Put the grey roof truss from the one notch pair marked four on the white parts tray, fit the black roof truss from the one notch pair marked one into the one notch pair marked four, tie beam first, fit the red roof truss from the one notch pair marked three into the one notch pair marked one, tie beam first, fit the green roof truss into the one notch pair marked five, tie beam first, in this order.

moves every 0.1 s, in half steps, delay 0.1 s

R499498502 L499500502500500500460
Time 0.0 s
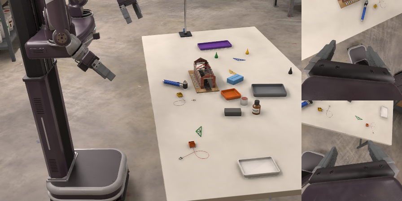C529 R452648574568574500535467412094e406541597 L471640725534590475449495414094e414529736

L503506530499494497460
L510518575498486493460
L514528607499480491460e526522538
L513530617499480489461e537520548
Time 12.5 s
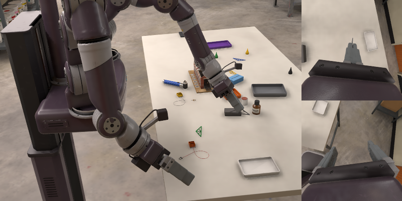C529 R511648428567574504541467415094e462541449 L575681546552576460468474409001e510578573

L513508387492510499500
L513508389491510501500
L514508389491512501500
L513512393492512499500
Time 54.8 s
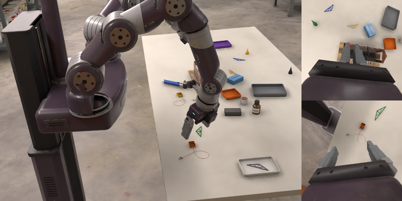C529 R529676518479594528576498565090e512560496 L555676698564577505508500400015e488588649

R513520565491464489500
R514520568491464489500
R514522569492464487500
R515522572492464487500
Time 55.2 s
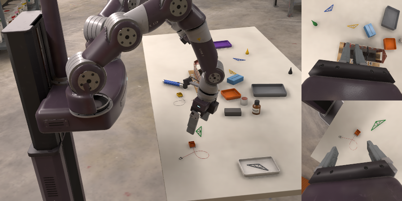C529 R533681535481597513552499585090e512566514 L555676698564577505508500400015e488588649

R516522574492464485500
R515524578493466483500
R516526581493468481500
R516528581496468480500
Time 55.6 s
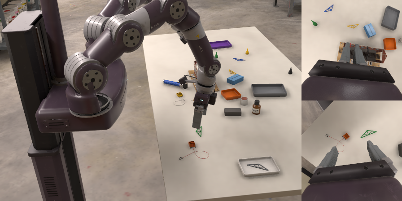C529 R536686549488599504532500595090e510571525 L555676698564577505508500400015e488588649

R515534570497472482500
R510542554499478485500
R505544529
R501536509501496496500
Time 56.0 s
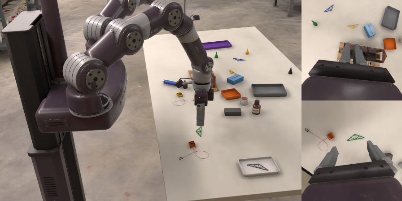C529 R539695564499600499514501599090e507582538 L555676698564577505508500400015e488588649

R499520497
hold
hold
R499498497
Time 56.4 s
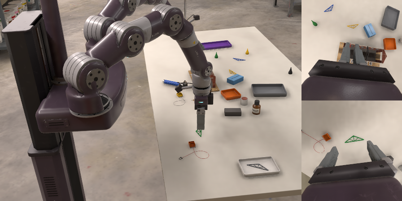C529 R539698564500600500513500599090e507584538 L555676698564577505508500400015e488588649

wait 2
R497498497
R496496494 L497496495
hold
R499498497
hold
